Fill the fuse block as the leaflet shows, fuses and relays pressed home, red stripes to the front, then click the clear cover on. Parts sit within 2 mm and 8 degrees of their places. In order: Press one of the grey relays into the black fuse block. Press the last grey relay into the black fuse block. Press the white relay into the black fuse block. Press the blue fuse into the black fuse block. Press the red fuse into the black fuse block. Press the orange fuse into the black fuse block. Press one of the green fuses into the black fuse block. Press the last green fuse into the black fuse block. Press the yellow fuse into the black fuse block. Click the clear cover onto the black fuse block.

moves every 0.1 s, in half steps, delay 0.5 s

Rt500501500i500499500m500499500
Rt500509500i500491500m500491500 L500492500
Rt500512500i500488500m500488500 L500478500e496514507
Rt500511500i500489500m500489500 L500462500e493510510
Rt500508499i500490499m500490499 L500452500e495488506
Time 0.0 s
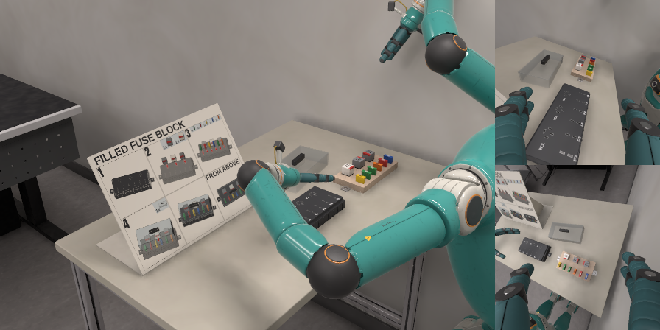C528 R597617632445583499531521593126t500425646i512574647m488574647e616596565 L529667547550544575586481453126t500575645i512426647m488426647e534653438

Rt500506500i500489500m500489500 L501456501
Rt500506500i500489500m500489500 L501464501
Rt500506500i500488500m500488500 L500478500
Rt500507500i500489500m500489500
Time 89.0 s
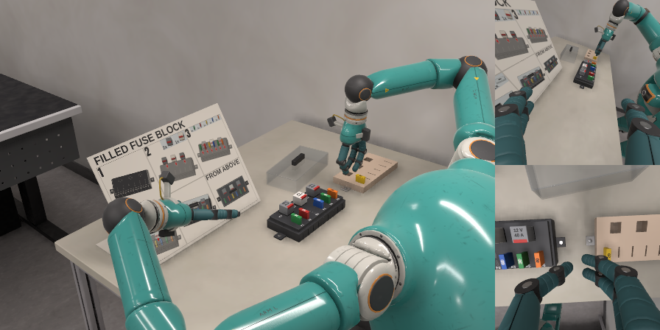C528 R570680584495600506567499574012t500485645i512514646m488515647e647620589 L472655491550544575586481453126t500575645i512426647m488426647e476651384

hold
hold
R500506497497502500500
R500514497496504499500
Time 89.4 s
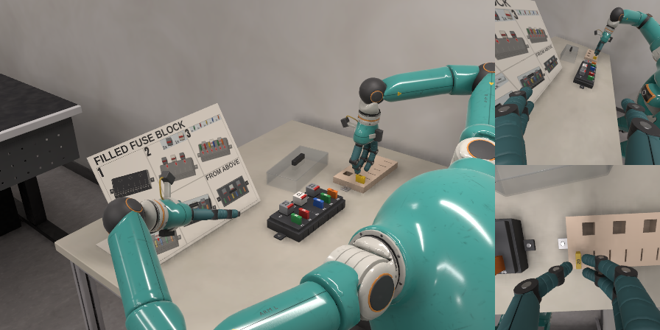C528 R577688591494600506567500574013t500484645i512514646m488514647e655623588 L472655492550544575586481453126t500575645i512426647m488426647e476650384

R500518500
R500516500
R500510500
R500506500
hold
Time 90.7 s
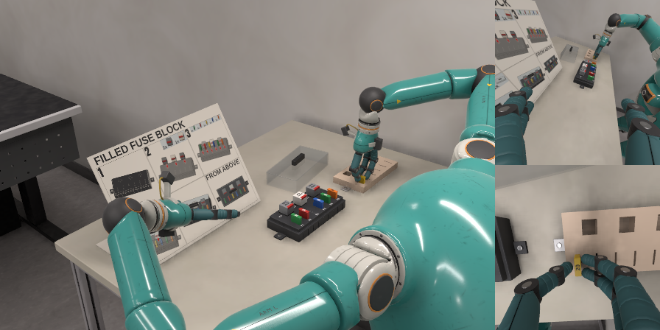C528 R577692591494600505568501573008t500486645i512512646m488511646e654624588 L472655492550544575586481453126t500575645i512426647m488426647e476650384

Rt500521489i500485493m500484493
R500498500i500484493m500484493
R500484500
R497464497
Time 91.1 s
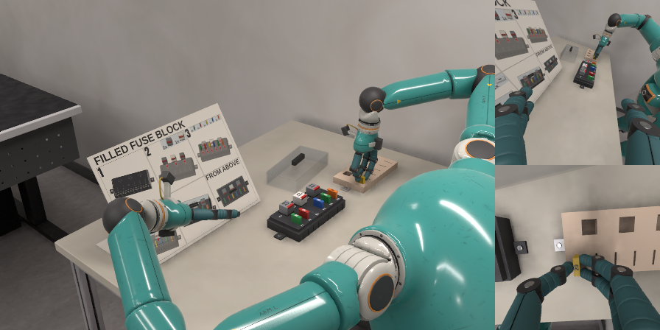C528 R577692591494600505568501573005t500487645i512510646m488510646e654624588 L472655492550544575586481453126t500575645i512426647m488426647e476650384

R485444483
R471436467501500499500
R453448448503498497500
R437464432503498497500e420468512
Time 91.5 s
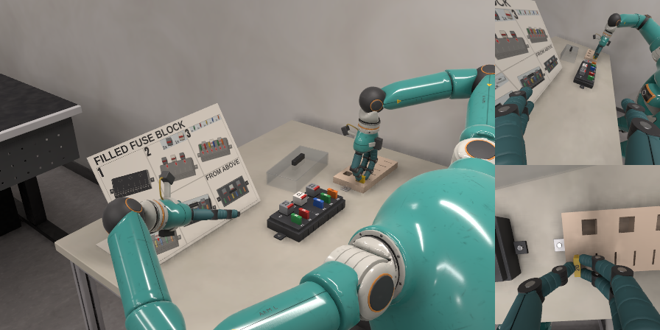C528 R577690591494600505568501573003t500489645i512510646m488509646e655624588 L472655492550544575586481453126t500575645i512426647m488426647e476650384

R430480426501500496500e408466510
R430490423e402472504
R431498424501500499500e400478499
R431502424501498499500e397480493
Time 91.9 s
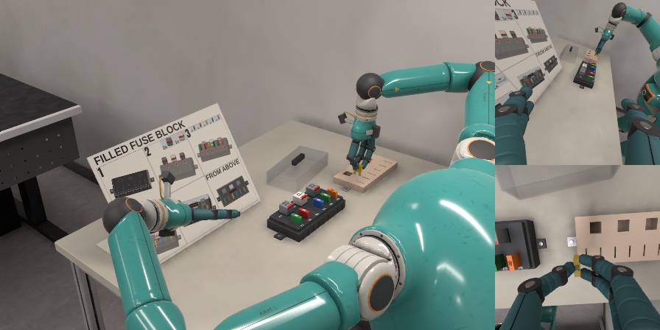C528 R571679584495600506568499574003t500489645i512510646m488509646e648620589 L472655492550544575586481453126t500575645i512426647m488426647e476650384

R430506423501498499500e393482485
R433512426501500499500e398490480
R442522437501500499500e410496478
R452528449
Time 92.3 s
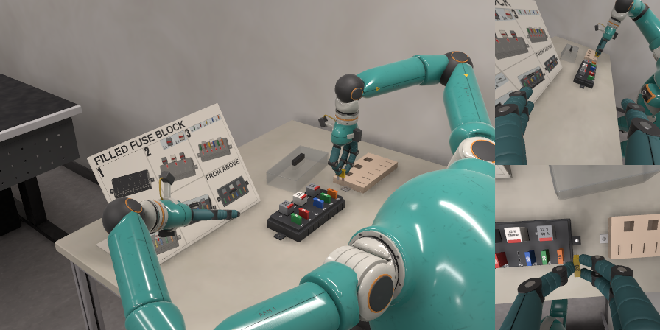C528 R555676568498600507567496574003t500489645i512510646m488509646e626614590 L472655492550544574586481453126t500575645i512426647m488426647e476651384

R474532472
R493530490500498500500
R500518497
R500504500
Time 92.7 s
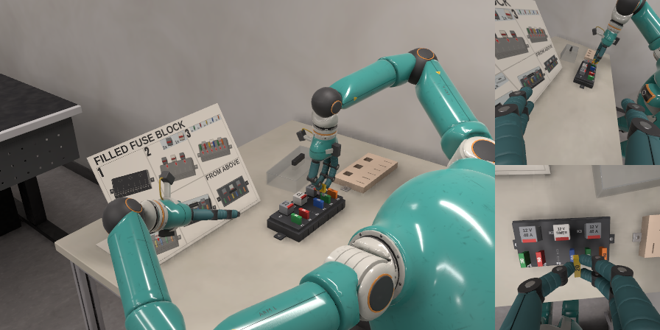C528 R541679552500600509567494574003t500489644i512510646m488509646e604611586 L472655491550544575586481453126t500575645i512426647m488426647e476650384

hold
hold
R500502500501504499500
R501506501501506496500
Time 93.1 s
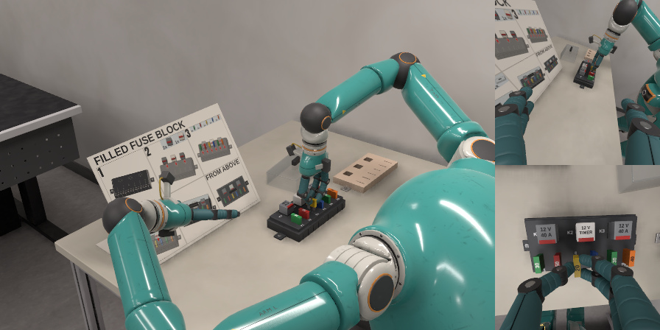C528 R537685548500600509566493575003t500489644i512510646m488509646e597613585 L472655492550544575586481453126t500575645i512426647m488426647e476650384

R501506501
R500506500
R500508500
R500512500
hold
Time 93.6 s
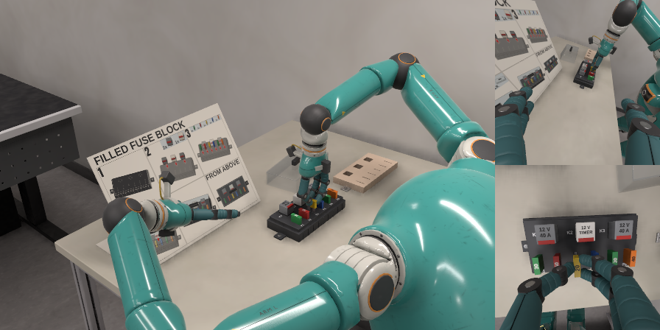C528 R537685548501600510568492573003t500489644i512510646m488509646e596613585 L472655491550544575586481453126t500575645i512426647m488426647e476650384

hold
Rm500483492
hold
R500504500
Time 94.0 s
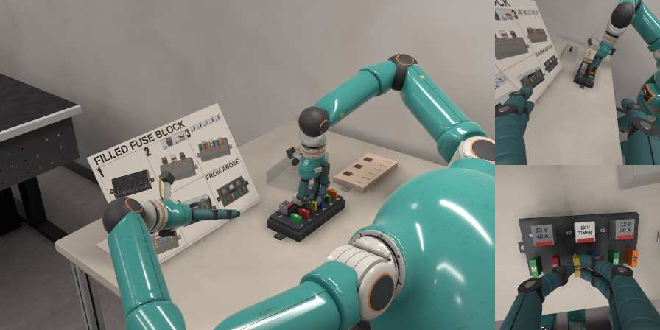C528 R537687548502600510568492573003t500489644i512509646m488509646e596614585 L472655491550544575586481453126t500575645i512426647m488426647e476650384

R500512500
R500520500
R500520500
R501520501
R501516501
hold
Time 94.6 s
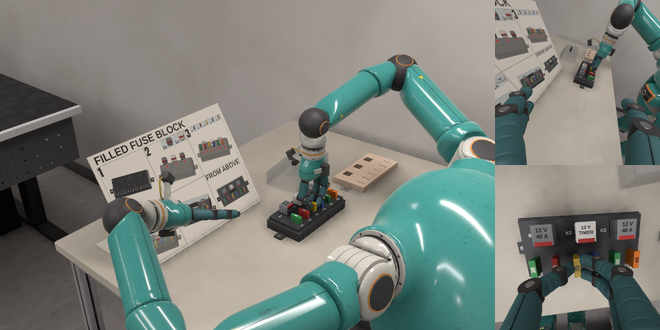C528 R537688548502600510568492573003t500489644i512509646m488509646e596614585 L472655491550544575586481453126t500575645i512426647m488426647e476650384

R501506501
R501498501
R501496501
hold
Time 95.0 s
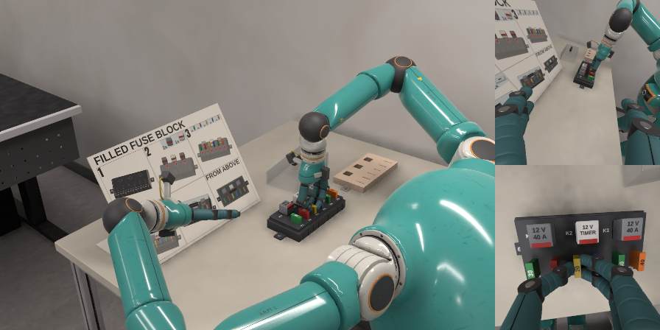C528 R537689548501599510568492573003t500489644i512509646m488509646e595615586 L472655491550544575586481453126t500575645i512426647m488426647e476650384

R501498499
hold
Rt500514494i500488495m500487494
Rt500505498i500496498m500495498
Rt500499500i500501500m500501500
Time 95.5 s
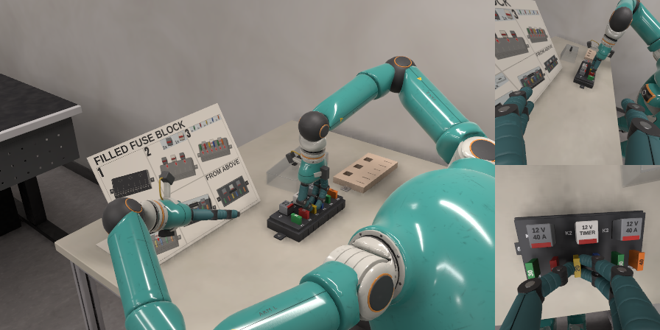C528 R537689548502600510568492573003t500489644i512509646m488509646e595615586 L472655492550544575586481453126t500575645i512426647m488426647e476650384

Rt500498500i500502500m500502500
Ri500502500m500502500
R500500500
R500498500
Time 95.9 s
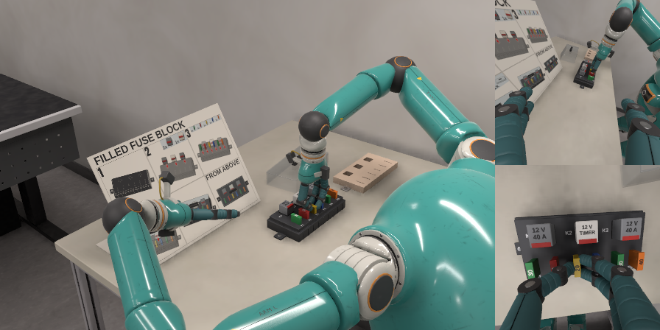C528 R537689548502600510568492573004t500488645i512510646m488509646e595615586 L472655492550544575586481453126t500575645i512426647m488426647e476650384

R500486500500498500500t500500499m500501500
R500474503500494500500t500497499i500503500m500504500
R500466511500484500500t500490500i500509500m500509500e516484498
R499464521500474500500t500492501i500509500m500509500e523486502
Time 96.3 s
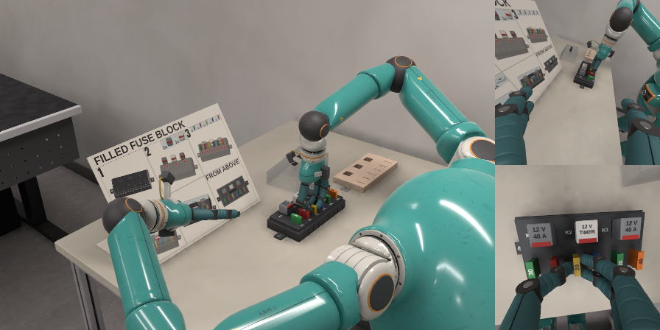C528 R538689548502600510568492573008t500486645i512512646m488511646e595615586 L472655492550544575586481453126t500575645i512426647m488426647e476650384

R500468535500468500500e530496509
R498476545499464501500e533502512
R499484551499464501500t500499500e533510515
R497488552500464500500e530512515
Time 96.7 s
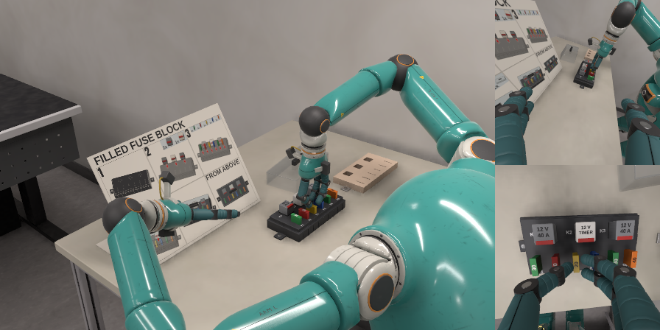C528 R538683550501600510561492579019t500480645i512517646m488517646e597613585 L472655491550544575586481453126t500575645i512426647m488426647e476650384

R497492552499462499500
R497494552499462499500
R499498554499464501500
R499498554499464501500
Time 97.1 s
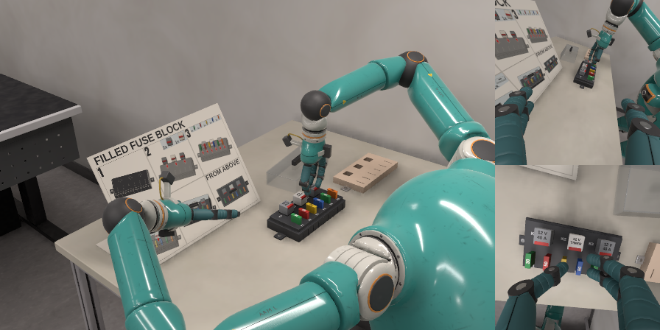C528 R537678558498600509541493591026t500478645i512521646m488521646e604613588 L472655492550544575586481453126t500575645i512426647m488426647e476650384

R499498554500464500500
R497500552500464500500
R497500552499464499500
R497500555499462499500
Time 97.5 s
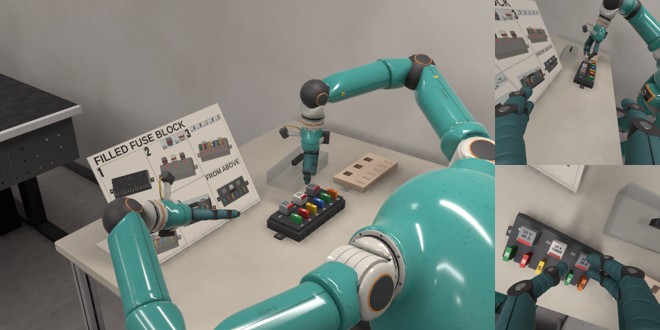C528 R537677571495600506511495599027t500477645i512522646m488522646e610617591 L472655492550544575586481453126t500575645i512426647m488426647e476650384

R499500554500462500500
R499500554500464500500
R497500552499464499500e499506501
R496502554499464499500e494504500
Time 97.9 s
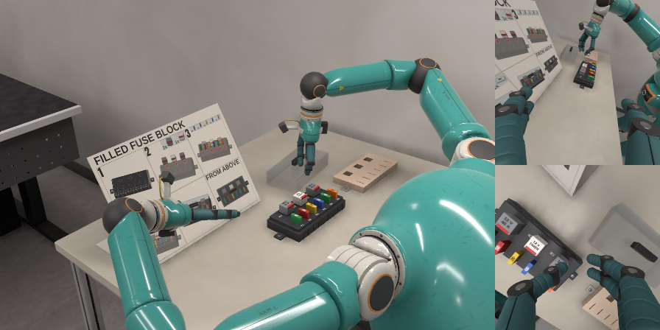C528 R536676582494600503486496599027t500477645i512522646m488522646e613620592 L472655491550544575586481453126t500575645i512426647m488426647e476650384

R496502554499464499500
R497504552499462499500
R497506552500462500500
R499510551500464500500
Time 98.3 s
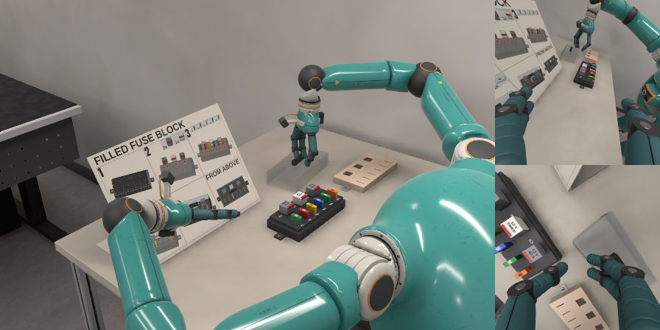C528 R536677594493600500459497591027t500477645i512522646m488522646e614623593 L472655492550544575586481453126t500575645i512426647m488426647e476650384

R499514548499464499500
R497520544500466497500
R498522528501474499500
R499522513500484500500
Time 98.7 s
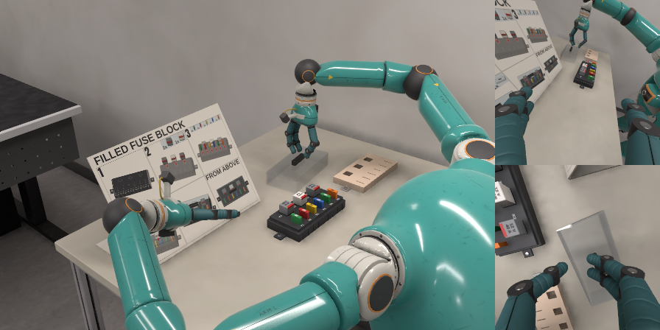C528 R535678607494600496432499574027t500477645i512522646m488522646e612625594 L472655492550544575586481453126t500575645i512426647m488426647e476650384

R500514506
hold
hold
R497502500
